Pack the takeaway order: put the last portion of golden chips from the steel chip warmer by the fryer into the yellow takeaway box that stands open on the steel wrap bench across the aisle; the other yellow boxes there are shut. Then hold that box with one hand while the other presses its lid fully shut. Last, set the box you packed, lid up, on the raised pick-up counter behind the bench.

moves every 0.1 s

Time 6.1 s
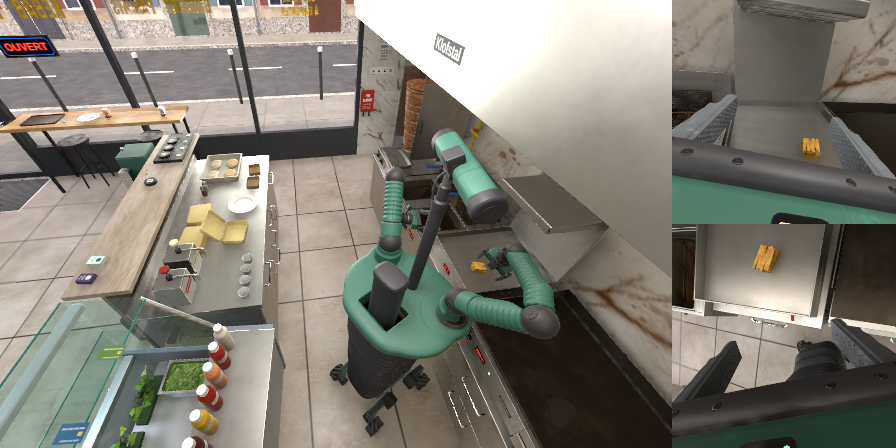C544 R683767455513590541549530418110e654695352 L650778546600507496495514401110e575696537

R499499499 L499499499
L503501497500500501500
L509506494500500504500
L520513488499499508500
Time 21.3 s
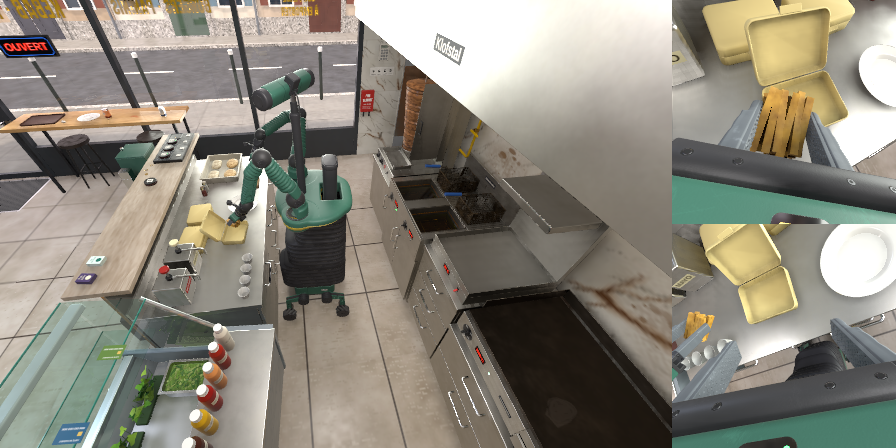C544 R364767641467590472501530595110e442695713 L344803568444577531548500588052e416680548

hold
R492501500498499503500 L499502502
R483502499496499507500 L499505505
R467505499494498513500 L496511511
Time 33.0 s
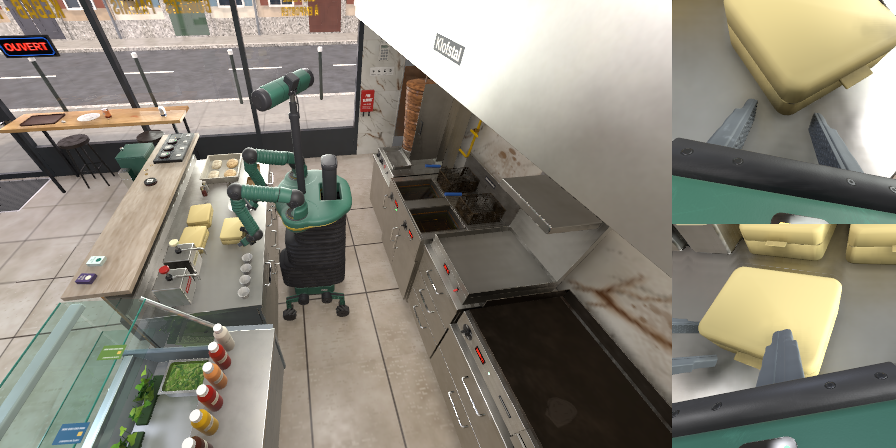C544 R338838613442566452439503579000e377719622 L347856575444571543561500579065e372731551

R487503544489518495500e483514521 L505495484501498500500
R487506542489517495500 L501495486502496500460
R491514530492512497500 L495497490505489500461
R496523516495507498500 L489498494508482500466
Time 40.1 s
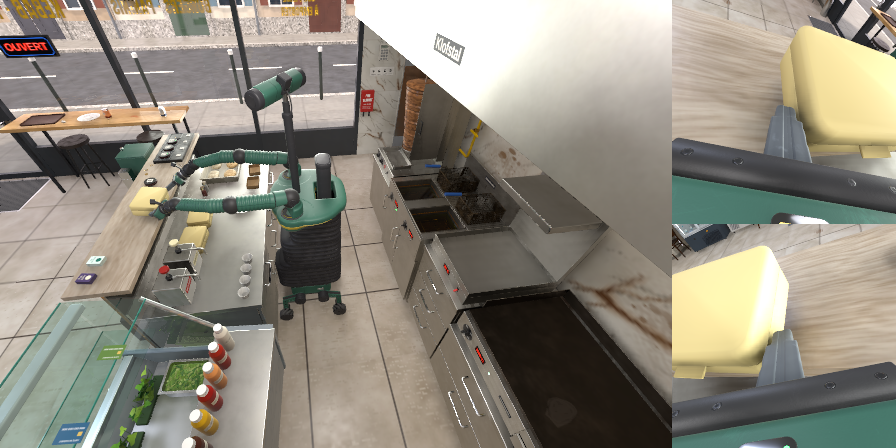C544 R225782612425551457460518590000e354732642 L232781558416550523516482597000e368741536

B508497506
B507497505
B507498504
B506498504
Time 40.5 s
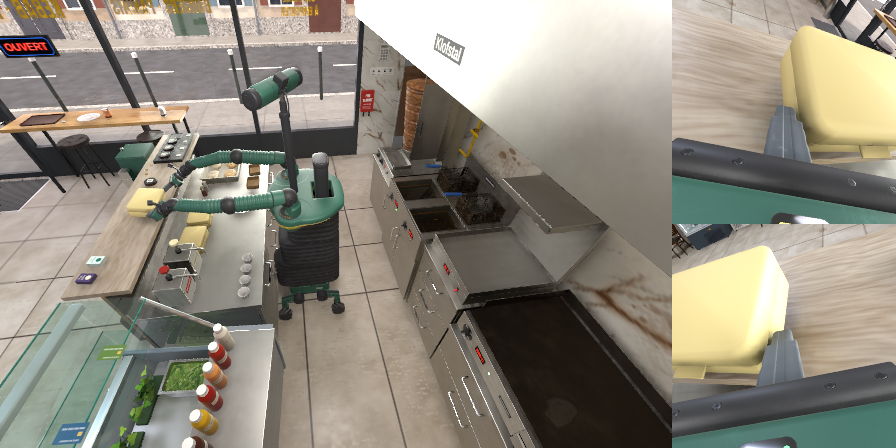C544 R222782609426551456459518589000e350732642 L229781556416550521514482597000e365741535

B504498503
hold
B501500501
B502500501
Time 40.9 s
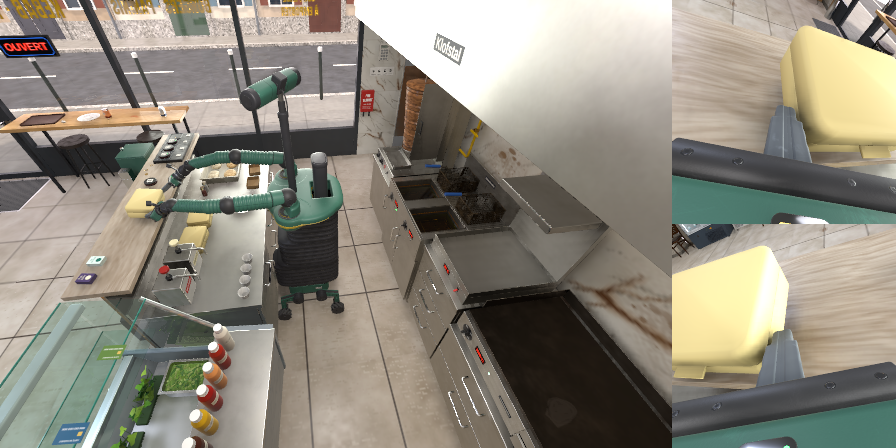C544 R221782608426551456458518589000e349732642 L228781555416550521514482597000e365741535

B504498502
B505498504
B505498503
hold
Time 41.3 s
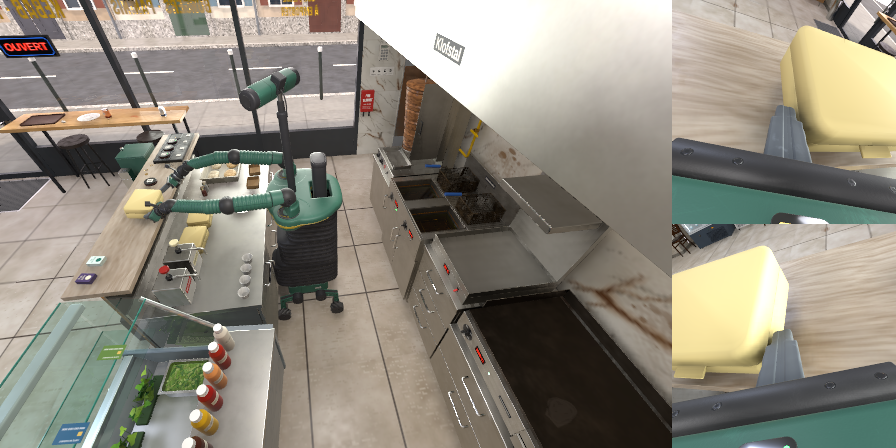C544 R219782607427551455458518589000e347732641 L227781553416550520513482598000e363741535

hold
hold
hold
hold
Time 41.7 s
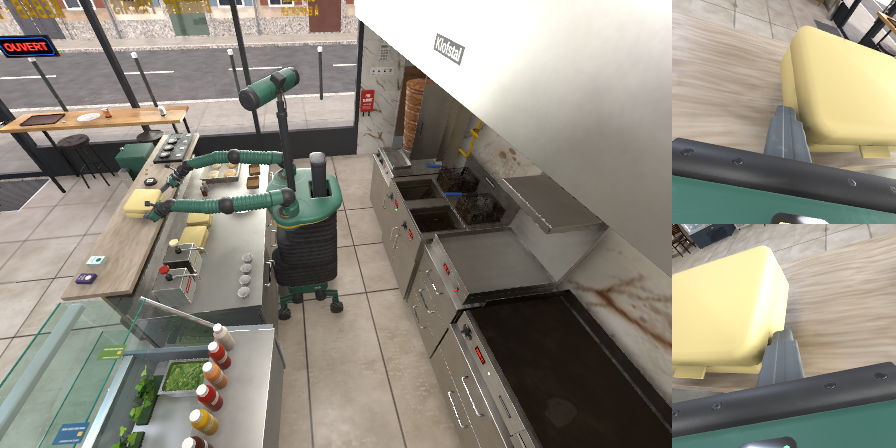C544 R219782607427551455458518589000e347732641 L227781554416550520513483598000e363741535

hold
hold
hold
hold
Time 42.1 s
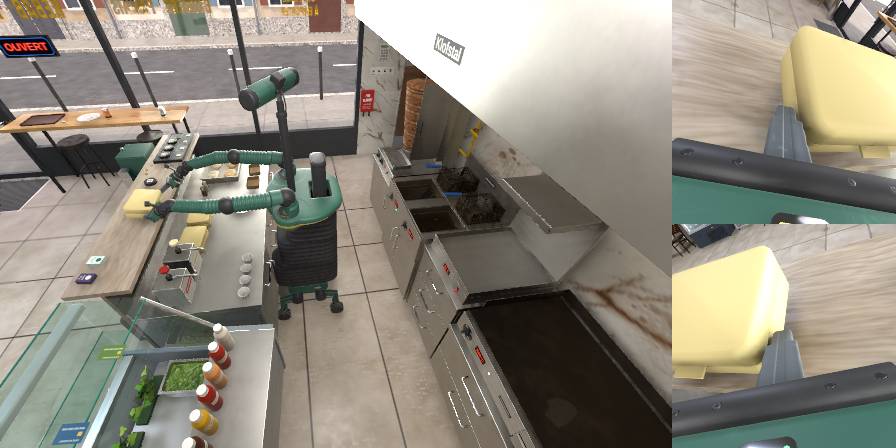C544 R219782607427551455458518589000e347732641 L226781553416550520513482598000e363741535

L504498507
R504502495 L503503507
R503507494 L502508507
R503510494 L502510507
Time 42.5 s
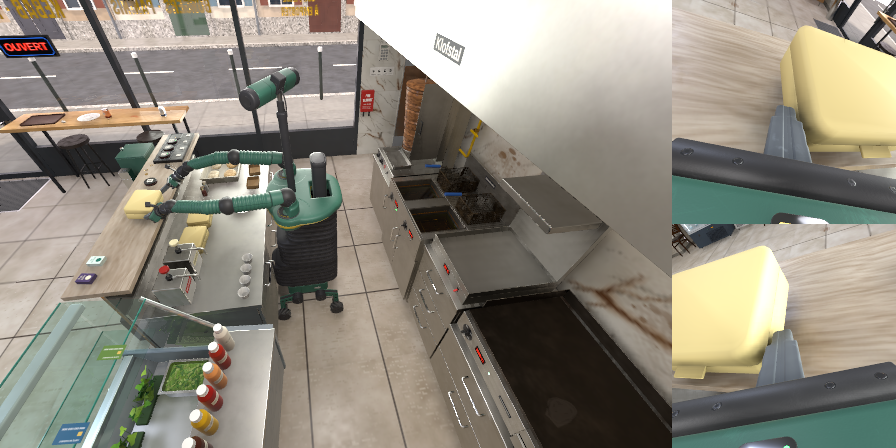C544 R219784607427551455458517589000e346733641 L227783553416550520513483598000e363743535

R504509494 L503510507
R505506494 L503508508
R505504495 L504505508
R505503495 L504504508
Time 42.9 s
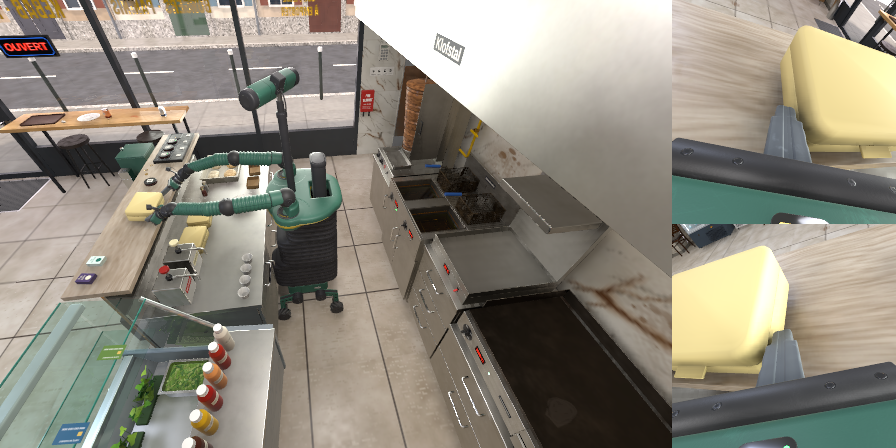C544 R218787607427551455458518589000e346735642 L226787553416550520513483598000e363745536

R505504495 L504504508
R504505495
L503503508
hold
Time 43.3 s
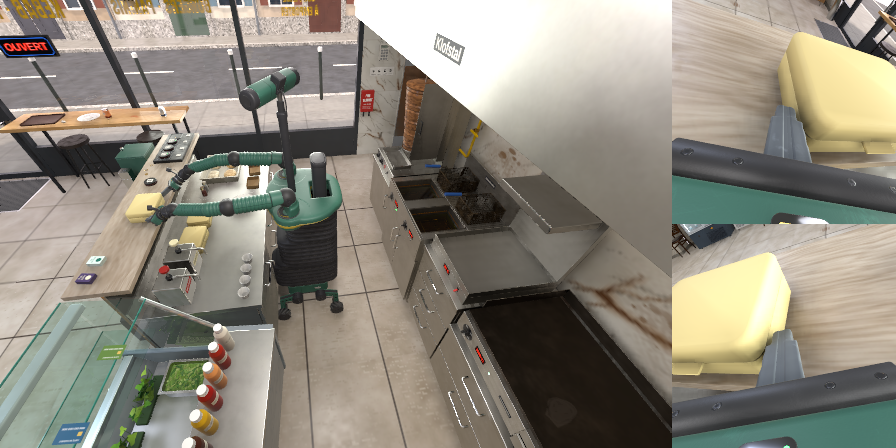C544 R218789607426551455458518589000e345736642 L226788553416550520513483598000e362745536

hold
hold
R504500497 L504500505
R504499500 L504499502
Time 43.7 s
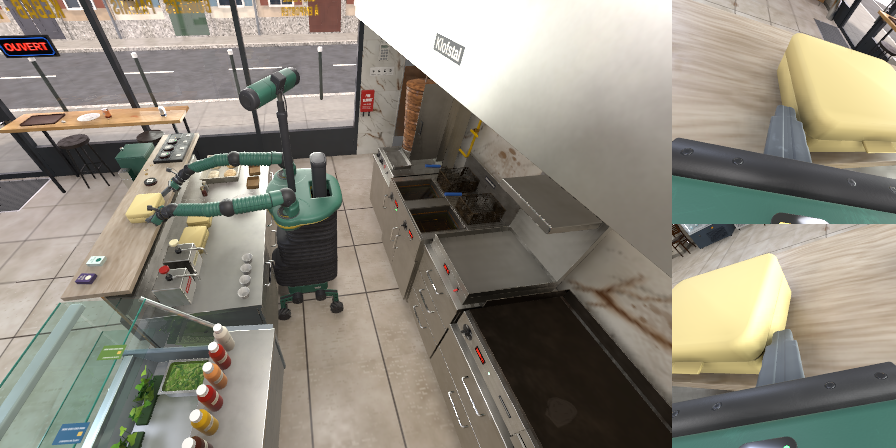C544 R218789607427551455457518589000e345736642 L227788553416550520513482598000e363746535

R504499506 L506499497
R505497513 L509497491
R513491520 L518490487
R524485522 L528483488
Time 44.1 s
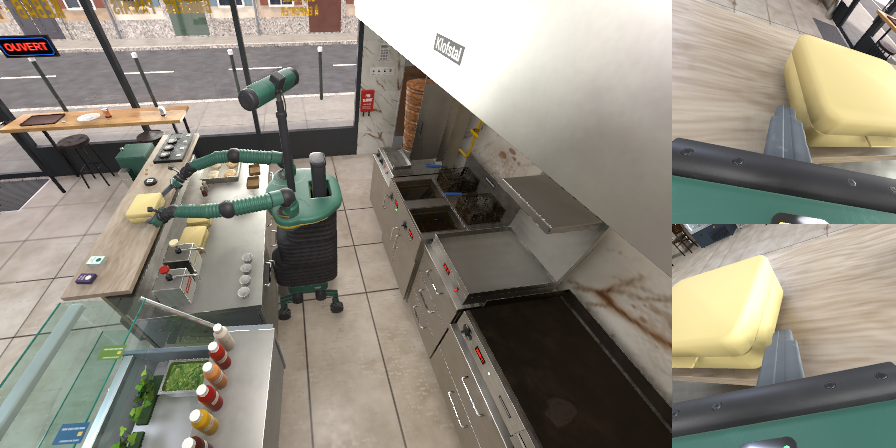C544 R221787612427551454457518588000e346731644 L231786549416550521514482597000e365743529

R537479520 L541478491
R547477519 L551476495
R552477517 L555478499499500500500
R552480517502500499500 L554481502498500498500
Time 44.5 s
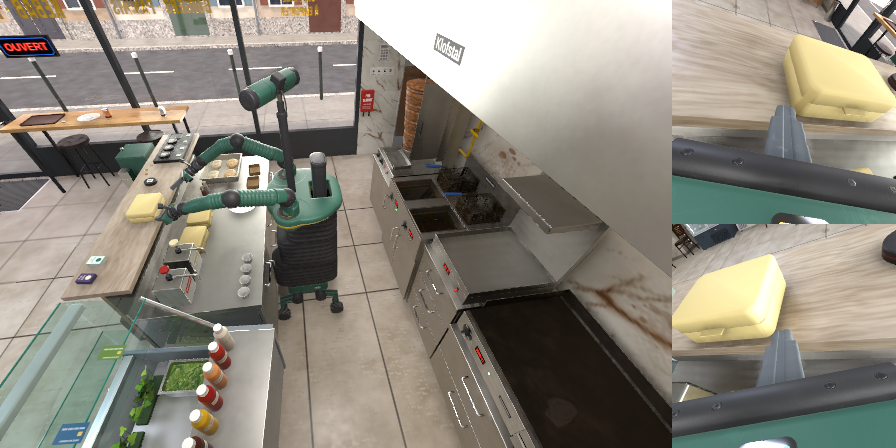C544 R240778620427550454457518588000e356708645 L250778547415549520514483598000e379718520

R548484516506500497500 L551484502495500495500
R545486516509501496533 L549487502492499493533
R542487514512501495500 L545489502490499492500
R538489514513501495540 L541490502489499491540
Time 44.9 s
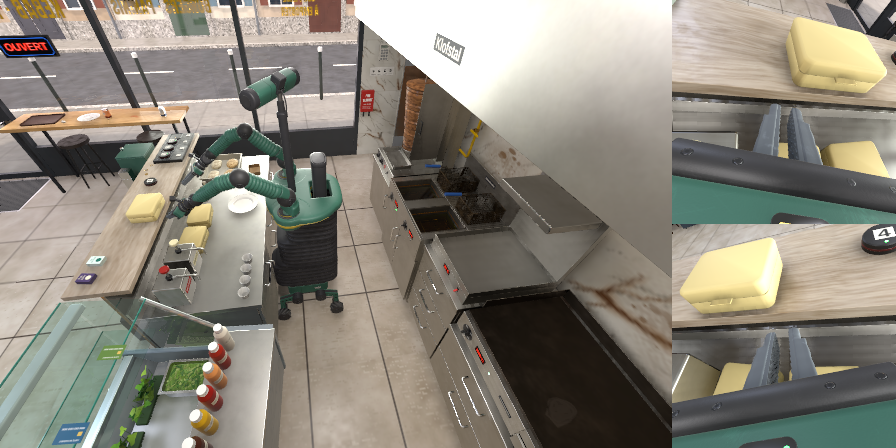C544 R258773626428559463459507591022e371692645 L269772547420558513511493599019e391695530

R529491510510501496540 L532493501491499492540
R519494507507501497540 L521495501494499495540e511490505
R509498504504501498540 L509498500497500497540e504496502
R503500502501500499540 L502499501499500498540e500500499
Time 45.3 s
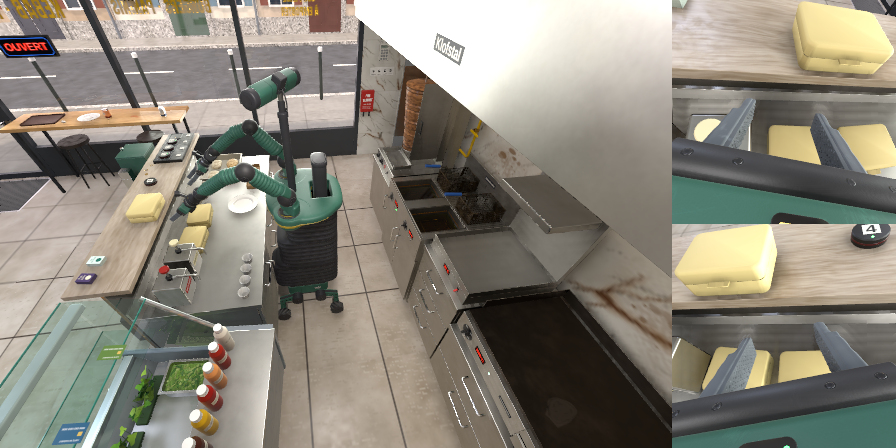C544 R264771628430564469460501592079e379686645 L277770547424564508510499600076e397689534

R500500501500500500538 L500500501500500499540
L501499501500500500526
hold
hold
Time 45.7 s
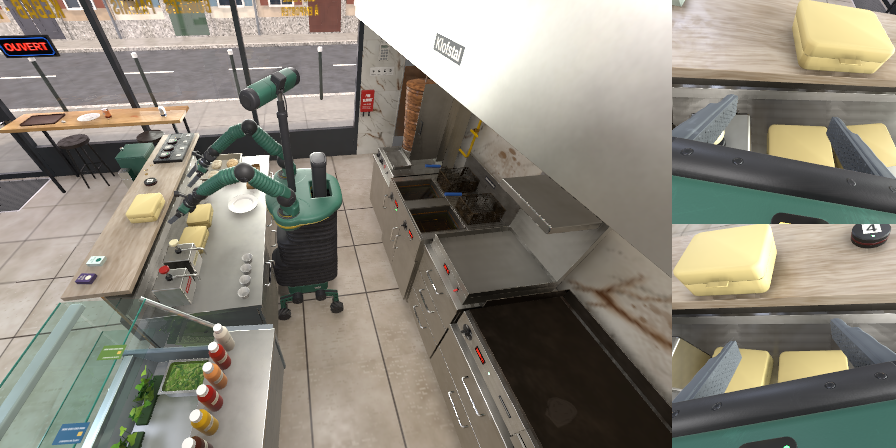C544 R264771628430564468460501592110e379686645 L277771547424564508510499600110e397689533

hold
hold
R501499502 L501498502
hold
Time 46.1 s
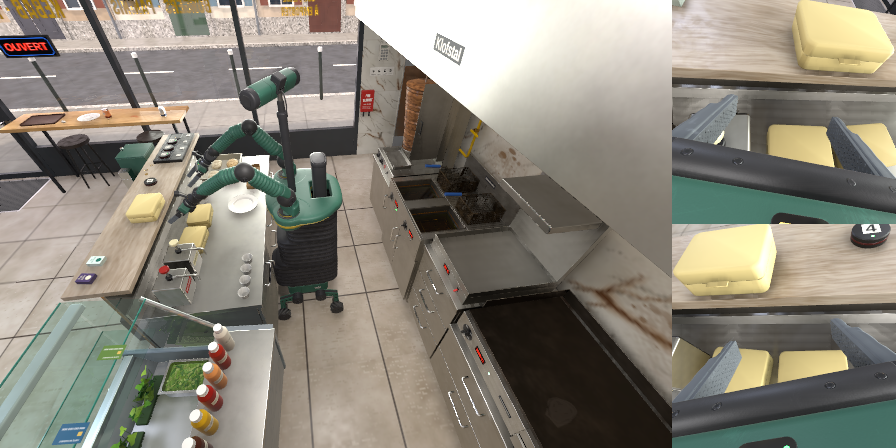C544 R264771629430564469460501592110e379686645 L277771547424564508510499600110e397689533

hold
hold
hold
hold
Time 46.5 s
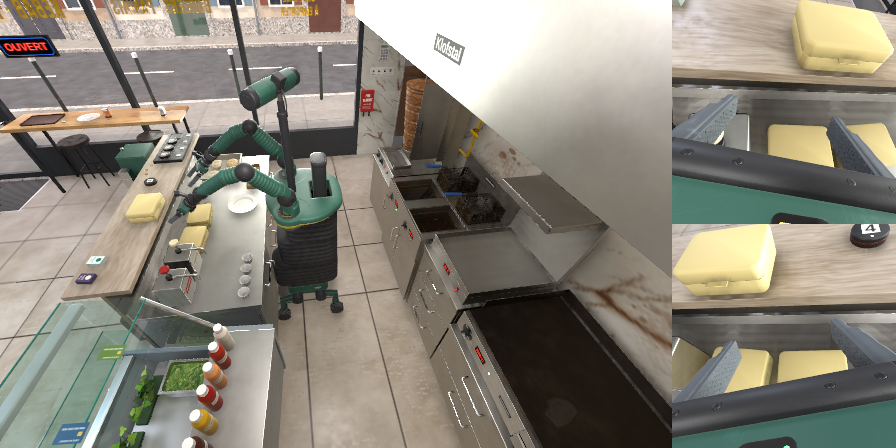C544 R264771629430564468460501592110e379686645 L277770547424564508510499600110e398689534

L501499501
hold
hold
hold
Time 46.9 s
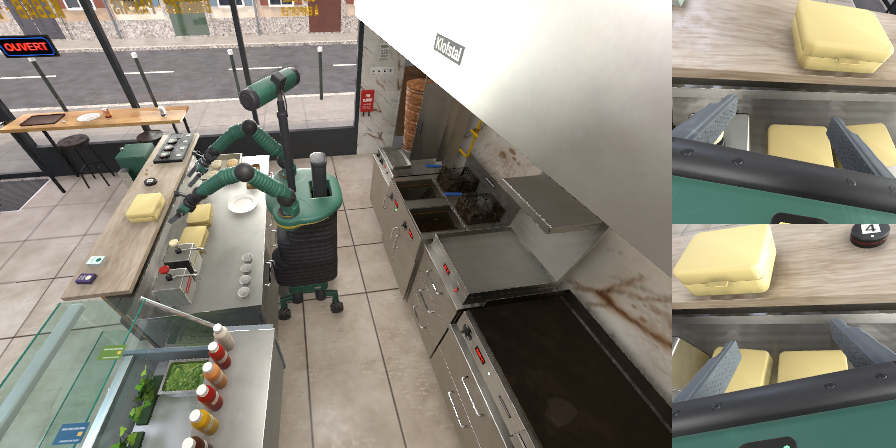C544 R264771629430564468460501592110e379686645 L277771547424564508510499600110e397689534

done
